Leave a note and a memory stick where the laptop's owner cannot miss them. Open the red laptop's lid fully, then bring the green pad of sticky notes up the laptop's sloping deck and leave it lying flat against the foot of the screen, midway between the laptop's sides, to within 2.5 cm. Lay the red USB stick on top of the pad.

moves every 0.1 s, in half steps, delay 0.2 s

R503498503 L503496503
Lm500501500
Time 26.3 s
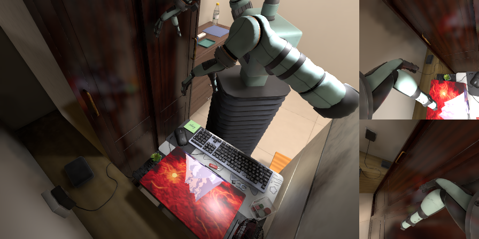C548 R489582448500600500400500493081t513490603i518589604m503590605e549518513 L516588360500600500600500508081t513510603i518411604m503411605e600575335

Li498500500m500516499
R503496503 Li497500500m500537488
Li496500500m501547468
Li497500500m502537463
Li498500500m501517472
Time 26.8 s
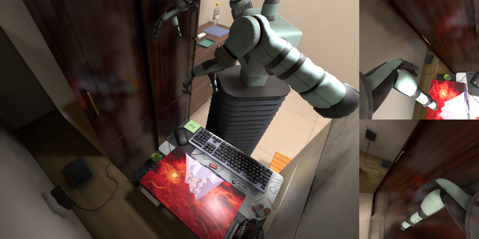C548 R489582448500600500400500493081t513490603i518589604m503590605e549518513 L516588360500600500600500508074t513510603i516411604m503437600e600575335

hold
Lm500502494
Lm500500496
Rt506503501i500503499m500501500
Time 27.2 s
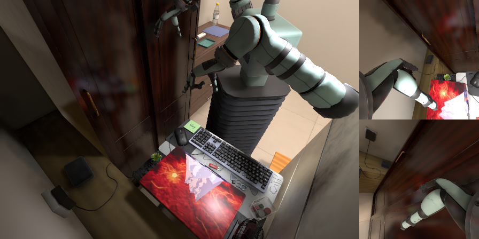C548 R489582448500600500400500492081t513490603i518589604m503590605e549518513 L516588360500600500600500508061t513510603i513411604m505463566e600575335

Rt531522501i501508497m500508499
Rt549548489i503521488m500519496
Rt543570472i504527481m500530487
Rt511576460i504523481m500529483
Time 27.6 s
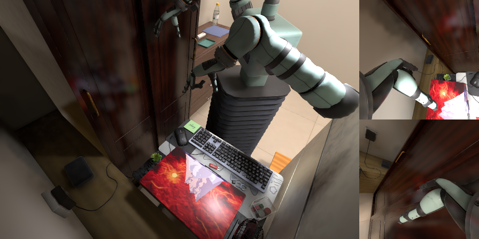C548 R489582448500600500400500492081t531499605i518593603m503594605e549518513 L516588360500600500600500508061t513511603i513411604m505463563e600575335

Rt488557467i502514486m500516489
Rt485530482i501503497m500508493
Ri501502498m500502498
Rt495498505i501494506m500482512
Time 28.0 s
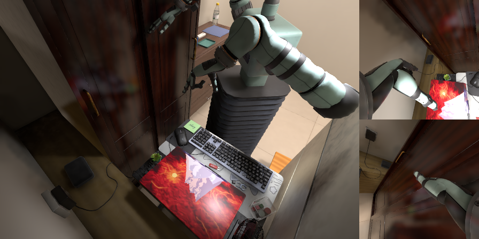C548 R489582448500600500400500492034t561574570i522617585m503624590e549518513 L516588360500600500600500508061t513511603i513411604m505463563e600575335

Rt491491512i502484512m501433513
Rt484486514i501477516m501411481
Rt479485510i501482511m501431451
Ri500489506
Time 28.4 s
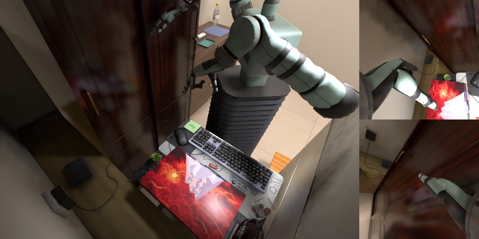C548 R489582448500600500400500492004t546579572i524608593m504584606e549518513 L516588360500600500600500508061t513511603i513411604m505463563e600575335

Rt492496500i500494502
Rt497498500i500497501
Rt500498501 Li500501500
R506512494496500496500t500498501 L494502503501500501500t500494501i500506501
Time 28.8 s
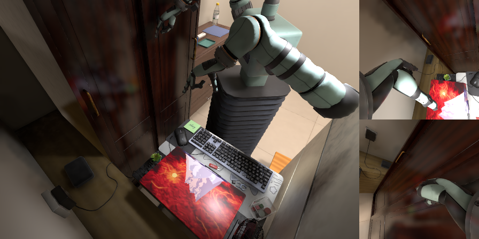C548 R489582448500600500400500492000t528568579i524593602m504534555e549518513 L516588360500600500600500508061t513511603i513411604m505463563e600575335

R509534479491502489500t500498501 L484512502503502506500t500491499i499510497
R519550463488504483500 L480520500506502508500t500489496i500515490
R533558448487504479500 L479522496507500513500t500487489i500513487
R547562442484506476500 L480520492507500515500t500488488i500510490
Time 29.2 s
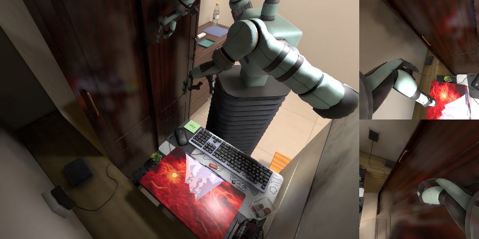C548 R490586446504600497400504493000t528566579i524592602m504534554e546520512 L514589360498600501600502507053t513506604i513418605m505463563e600575335

R552562445481508476500 L481522491507500515500t500489490i500510495
R555562448481510474500 L481524491507498515500t500489495i500503499
R560562449481512471500 L481524491506496514500t501492498i501504500
R563560452481514471500 L480526489506494514500i501503500
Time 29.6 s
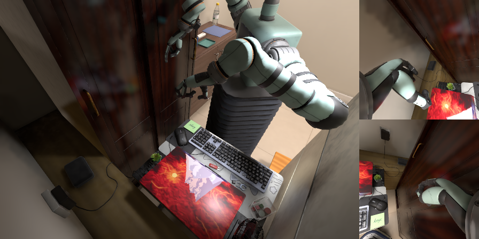C548 R501602431523596483403523497000t527565580i524592602m504534554e540526506 L508596358487599508599513508027t513489592i513435592m505463563e600584334

R564558453482514469500e480538472 L478528485506494514500i500503500
R568558455482516466500 L480532483506492514500
R574556457482520466500 L481536479503492514500t499501500i500504499
R577552460482522464500 L483538478503490514500t500492498i502512496m501500497
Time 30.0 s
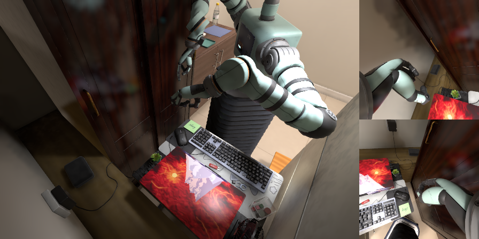C548 R515615419542585467411545503000t527565580i524592602m504534554e535535500 L502602355476596512597522513019t514482590i514438592m505463563e599595334

R580550463483524459500 L484542479505488513500t500500499i501502499m501500500
R580544466485528458500 L485544478503488511500t500501500i499496501
R580538468488528458500 L488546475502486510500i499493502m500500501
R577534471489530456500 L492548473502486510500e506562522
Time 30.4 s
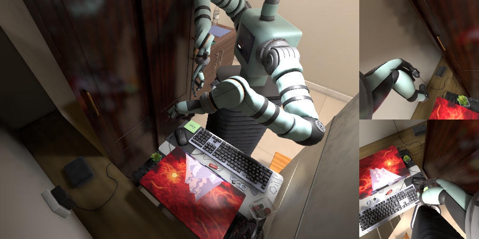C548 R530626410555568451426567509000t527565580i524592602m504534554e530544495 L498611350467594513593530520012t514479590i515446589m505463561e600608336

R574526474492530456500 L495548476500486508500
R572520477493530458500 L499548477499486507500
R569516480495532456500 L502548477499486507500
R563510480496532455500 L505548480499486504500
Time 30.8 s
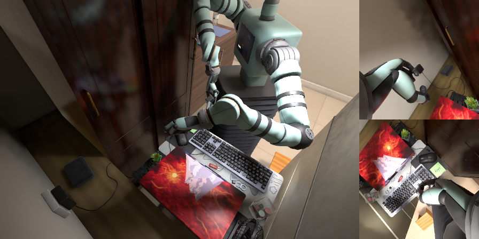C548 R550634401560541431459590518000t527565580i524592602m504534554e527554490 L495623343459591510588537531018t514482590i514439591m505463562e601620340

R558504483498532456500 L507548481499486504500
R553502485500532456500 L511548483497486506500
R549498483500530456500 L515546484496486504500
R545496485500530456500 L517544485496486502500
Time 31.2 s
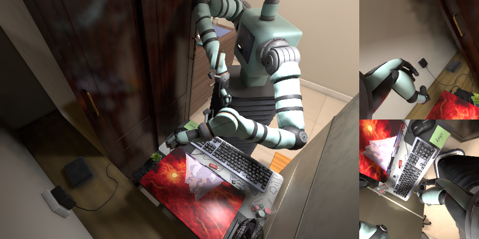C548 R563636396551520416497597522000t527565580i524592602m504534554e526562487 L496635337454589505582540540019t514482590i514439591m505463562e604630346

R541494486503530456500 L517544488496488502500
R536492485506530456500 L520544491496488502500
R531490485505530457500 L524544492496488502500
R528488485503530456500 L525540494494490503500
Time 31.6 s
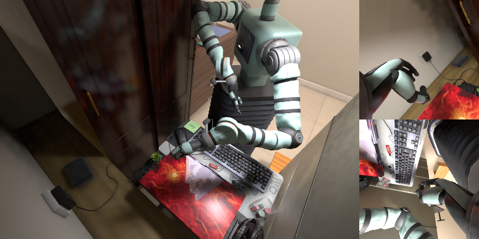C548 R572635391534508406535591521000t527565580i524592602m504534554e526569485 L499646334453588497577543546019t514482590i514439591m505463562e608638352

R524488487505530455500 L527540495494490503500
R518490487506528456500 L528538499496490502500
R515490484506528456500 L530536501494492500500
R511490483507528455500 L530536504494492500500
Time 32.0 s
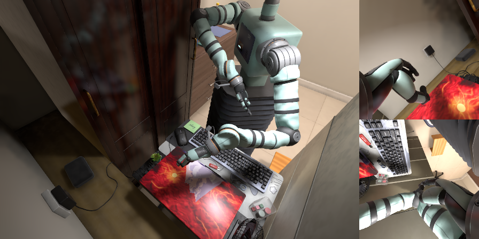C548 R576633387513504401568572512000t527565580i524592602m504534554e525577484 L505656332451587491573546551019t514482590i514439591m505463562e613645360

R507490484507528455500 L533536503494492500500
R501492484506528456500 L533532506493494502500
R498494484506528456500 L533530509493494502500
R494494483507528455500 L533530509494494500500
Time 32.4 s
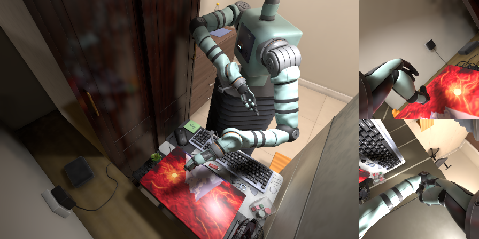C548 R577631383493509401590544498000t527565580i524592602m504534554e525586484 L512665332452586484569549553019t514482590i514439591m505463562e619650368

R490498485507528455500 L533528512494494500500
R484502485506528456500 L533526515494494503500
R481504485506528456500 L533524515494496503500
R478508485507528455500 L533522515494498500500
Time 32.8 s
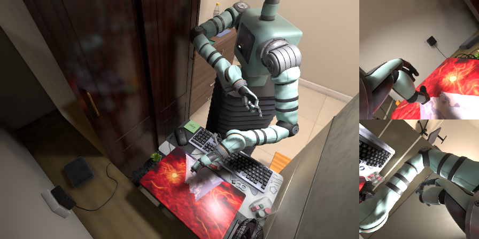C548 R574632379477520405597511479000t527565580i524592602m504534554e526597485 L519672334452585478567552554019t514482590i514439591m505463562e624654378

R474514486507530455500 L533520518493498502500
R469518487506530456500 L532520519494496503500
R464522488506530456500 L529520519494496503500
R463526490506528459500 L526518519493498502500
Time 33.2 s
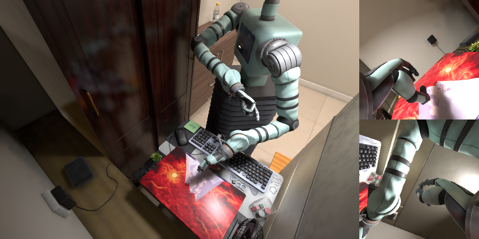C548 R568635375466536413588480457000t527565580i524592602m504534554e528610487 L526678337451583473565555553019t514482590i514439591m505463562e630655387

R463530492506528462500 L526516519493500502500
R473524496505520472500 L517510514
R489508500 L507502507
hold
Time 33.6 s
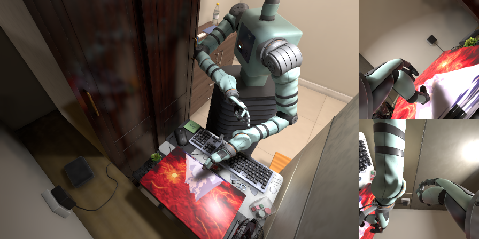C548 R560642373462551423567458439000t527565580i524592602m504534554e534623489 L531682341450581468563559551019t514482590i514439591m505463562e634656397

R501496501
L501496501
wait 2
R504494504 L503494503
hold
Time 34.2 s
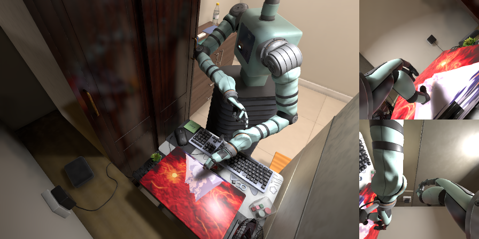C548 R559643373462552424565457438000t527565580i524592602m504534554e535624489 L531682341450581468563559551019t514482590i514439591m505463562e634656398

hold
R500496503
hold
L501494501
R501496501
Re496502496 Le500508500
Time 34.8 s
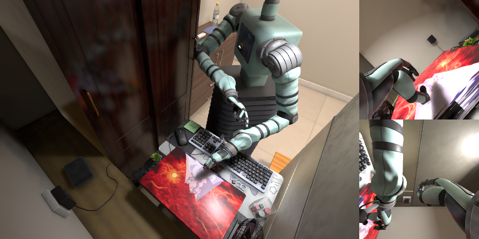C548 R559643373462552424565457438000t527565580i524592602m504534554e535624490 L532682341450581468563559551019t514482590i514439591m505463562e634656398

R503494503e489506495 L500494503e503516497
Re484510493 L500494503e505520491
Re483512492 Le505522489
Re481512491 Le507526487
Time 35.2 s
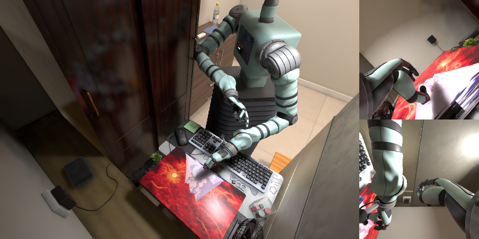C548 R559642373462552424565457438000t527565580i524592602m504534554e534625489 L532682341450581468563558551019t514482590i514439591m505463562e635658398

Re480514489 Le505528486
Re480516489 Le505530486
Re481516488 Le504528484
R501496501e481516488 Le504528484
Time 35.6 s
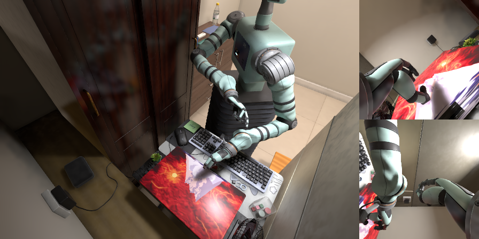C548 R559642373462553424565457438000t527565580i524592602m504534554e529628488 L532682341451581469563558551019t514482590i514439591m505463562e636663395

Re484514488 L501496501e502524486
R503498503e487514490 Le501522487
Re490512493 L501496501e501516490
Re493510493 L503498503e501512493
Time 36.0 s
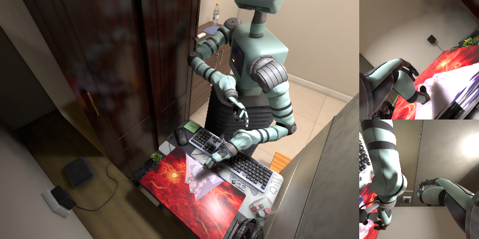C548 R559642373462553424565457438000t527565580i524592602m504534554e525631485 L532682341451581469563558551019t514482590i514439591m505463562e637670392

Le501508496
hold
hold
L501498501
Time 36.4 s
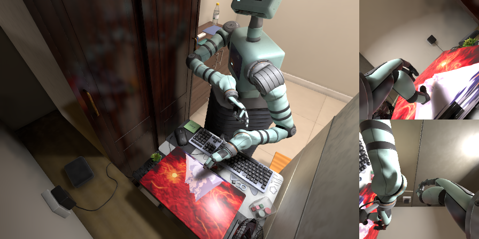C548 R559642373462552424565457438000t527565580i524592602m504534554e523633484 L532682341450581468563559551019t514482590i514439591m505463562e637673390

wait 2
R484516499501510487500e504512501 L506506506499498501500
R469532495502520474500e509522503 L510512510497498503500
R466536498505522472500e507520504 L514512514497498503500e510498524
R466538501505522472500e504514504 L516510515496498502500e515494519
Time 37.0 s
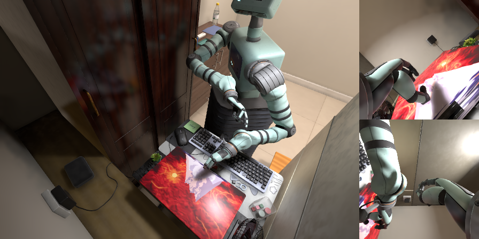C548 R558644373462554425562454436000t527565580i524592602m504534554e523634484 L532683341450581468563559551019t514482590i514439591m505463562e637673392

R465540502505522472500e502508504 L514508514494500503500e515496519
R465544502505522472500e500506503 L512508514494500503500e512496520
R462548505504522473500e502506504 L512508514496500502500e509498522
R459550508505522474500e500506506 L512508514497500503500e505500527
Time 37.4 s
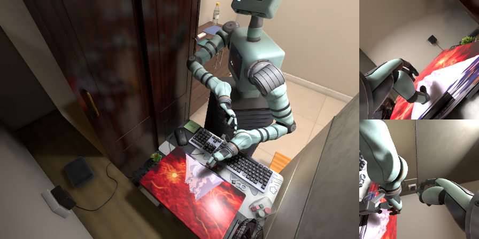C548 R549653373463565434539446425000t527565580i524592602m504534554e524638486 L535685344449578465561562550019t514482590i514439591m505463562e640672397

R461552509506522473500e499506504 L510508512496500504500
R461558512506524473500e500504503 L509508511494500503500
R458562515505524474500e500502503 L507510513496500502500
R457564517505524474500e506514506 L507510513496500504500
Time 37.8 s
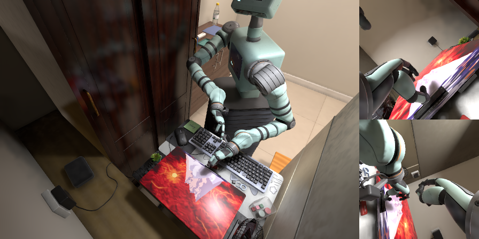C548 R542664374467574441516443419000t527565580i524592602m504534554e524639487 L537687346448577463560564548019t514482590i514439591m505463562e641672403

R458568518508524474500e512532508 L506508508496500504500
R459572522508524474500e514540511 L504508507496500504500
R464570523507522479500e517538511 L503508508494500503500
R467562523507520481500e517530508 L502506507496500502500
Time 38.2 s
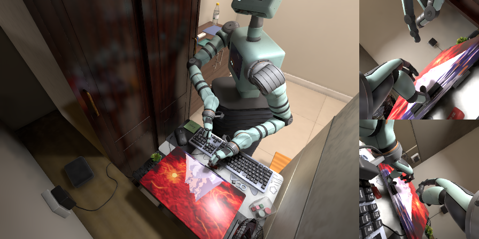C548 R531681377474584451486447416000t527565580i524592602m504534554e525643489 L538690348445574460558568546019t514482590i514439591m505463562e641673409

R474552519504518484500e514524505 L502504504497500503500
R482540516503514489500e510518504 L502504504
R490520510503506494500e506510503
R496502504501502499500e503502500
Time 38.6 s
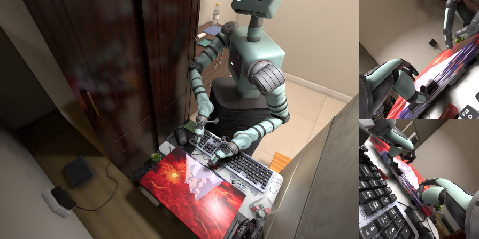C548 R523696382481589459466454418000t527565580i524592602m504534554e529650491 L538692349444571457556570543019t514482590i514439591m505463562e640673414

hold
hold
L494510497497498500500e491508497
L490522493
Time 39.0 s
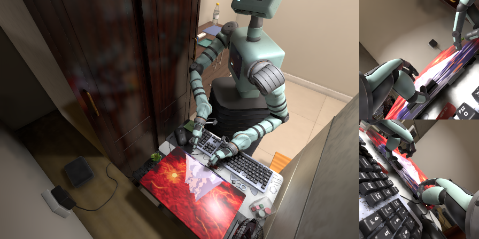C548 R522699383482590460462456419000t527565580i524592602m504534554e529652491 L538693350444571457556571543019t514482590i514439591m505463562e639674414

R501498501 L488520492500498500500
L490508490
L494502492
L496498493
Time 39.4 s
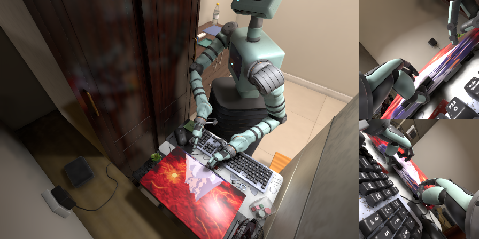C548 R522699383482590460462456419000t527565580i524592602m504534554e529652491 L536697348444570456555571543019t514482590i514439591m505463562e636676414

L496496496
L496498496
Lt500500501
hold
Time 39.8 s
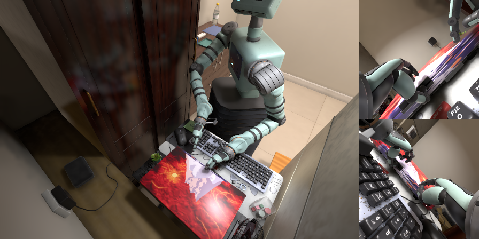C548 R522699383482590460462456419000t527565580i524592602m504534554e529652491 L535697346444571456555571544019t514482590i514439591m505463562e635677412

hold
R475508512500498500500 Lt500500502
R451518522500496500500
R457516517
R470510508
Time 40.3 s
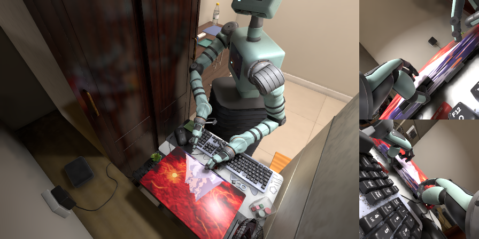C548 R520700384482590460462456418000t527565580i524592602m504534554e529652492 L535697346445571456555571544019t514482590i514439591m505463562e635677412

R484508499
R494508494
R497506494
R497504497
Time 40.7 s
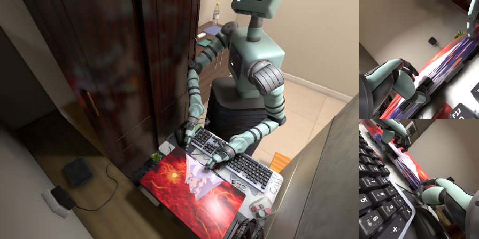C548 R513704387482590460463456418000t527565580i524592602m504534554e527651493 L535697346445571456556571544019t514483590i514439591m505463562e635677412

R496504499
Ri500501500
R497502497503500500500 L496502496
hold
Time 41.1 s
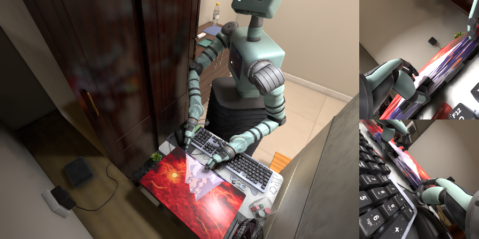C548 R512704386482589459464455418000t527565580i525592602m504534554e528652493 L535697346445571456556571544019t514483591i514439591m505463562e635677412

hold
Ri499502499
L496500496
L496498496
Lt500499501
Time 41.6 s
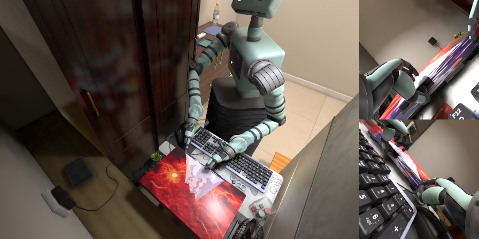C548 R512704386482589459464455418000t527565580i525592602m504534554e528652493 L535697346445571456556571544019t514483591i514439591m505463562e635677412

Ri499502499 L497498497
L497496497
Ri498502499 L498494496
Ri498502500 L498494496t500497500
Ri498501500 L499494499
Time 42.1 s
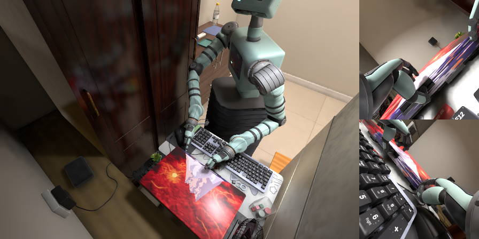C548 R512704386482589459464455418000t527565580i525591602m504534554e528652493 L535696346445571456556571544020t514484592i514439591m505463562e635677411

Ri498502500 L499492499t499495499
R499504499i498503499 L499488499t499494498
L500484500t499493497
Ri499503499 L500480500
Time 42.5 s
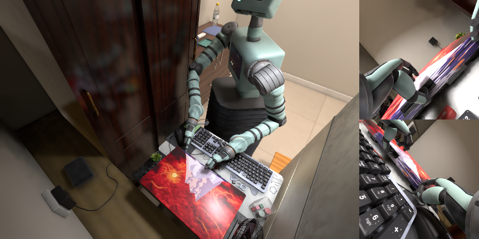C548 R512704386482589459464455418000t527565580i524591602m504534554e528652493 L534695346445571456555571544022t514486593i514439591m505463562e635676411

L500474500t499490495
Ri499503499 L501468501t499488494
L501464501t499487493
L501460501t498486492
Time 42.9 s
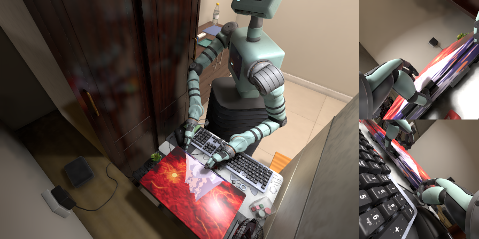C548 R512705386482589459464455418000t527565580i524593602m504534554e528652493 L534693346445570456555571544025t515489594i514439591m505463562e636676410

L499460501t498486492
Ri500499501 L499470501
Ri500498501
hold
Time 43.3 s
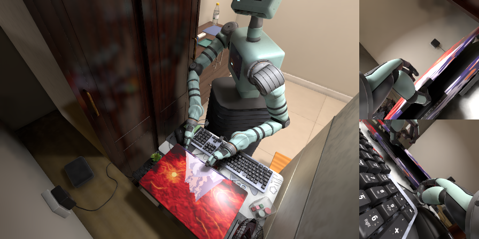C548 R512705386482590459464456418000t527565580i523596601m504534554e528652493 L534687346445571456555571544021t514484592i514439591m505463562e638675406

Ri500496501 Lt499491494
R501498501
R500490500 L499490499
R499482499i500496502
R491484492 L499490499
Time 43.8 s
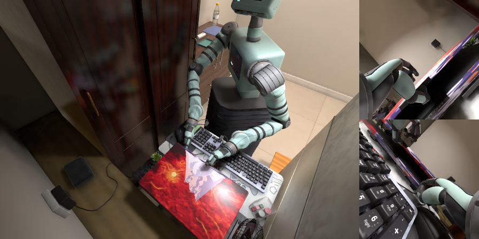C548 R512705386482590460464456418000t527565580i524595601m504534554e528652493 L534686346444570456555571544018t514482590i514439591m505463562e638675406

R487490485i501499500
R491498486 L499488499t498494496
R494506492i500502499 L497484500
R497508497 L497478500497504503500t498494496
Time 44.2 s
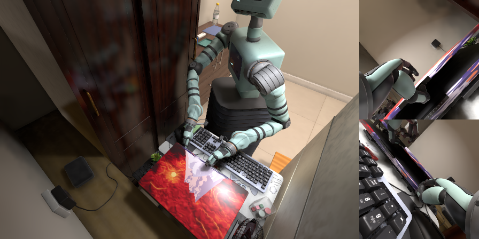C548 R510702383482590460464456418000t527565580i524591603m504534554e528649490 L534686345444570456555571544017t514481589i514439591m505463562e638675405

R500510500i499500500 L497468500493508507500t498494496
L496448496492510512500t498494497
Ri500498501 L493426493489512514500
Ri500498501 L488410486486514517500t498494497
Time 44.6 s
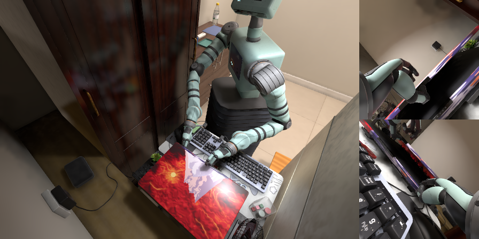C548 R509704382482590460464456418000t527565580i524595601m504534554e530650488 L533683345441568456555573541018t514481590i514439591m505463562e639674404

L484404482486516520500
Ri500496502 L478402476488516522500
L474404472488516522500t499493496
Ri500495502 L474416469488516522500
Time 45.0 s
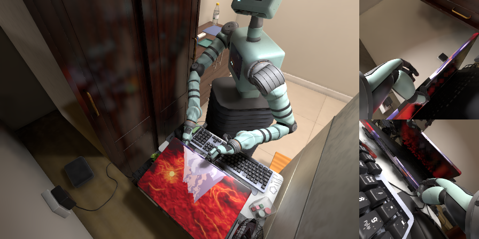C548 R509704382482590459464456418000t527565580i524597600m504534554e530650488 L531667342429556457548583529019t513482590i514439591m505463562e640672394

Ri500494503 L477430472491512519500
Ri500493503 L485456483495506511500
Ri500492503 L493478496
Ri500492503
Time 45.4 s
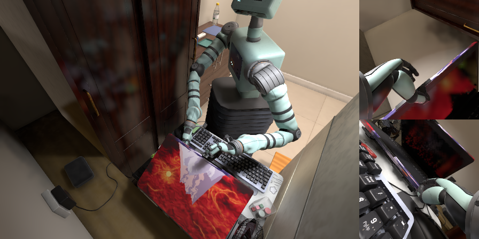C548 R509704382482590460464456418000t527565580i524597600m504534554e530650488 L525650335418542462538591518019t513482590i514439591m505463562e637669381

Ri500491503 Lt500493498
Ri499490504 L503494503t499497498i499497500
Ri499489504 L521506504499502501500t497502500i499491500
Ri499489504 L543522507497500503500t496510507i499486506
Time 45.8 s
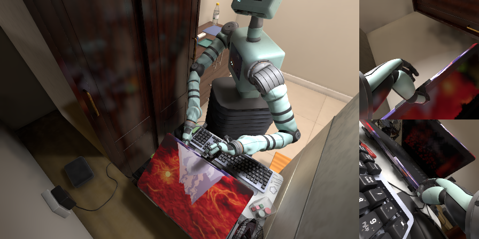C548 R509704382482590459464456418000t527565580i525596601m504534554e530650488 L524648335417540462536592517019t513482590i514439591m505463562e636670380

L549534524499500504500t498518513i499484513
Ri499489504 L543542539499500504500t501521514i500484512
L525556529497500506500t503519508i501487506
Ri499488504 L506566511497500506500i501493500
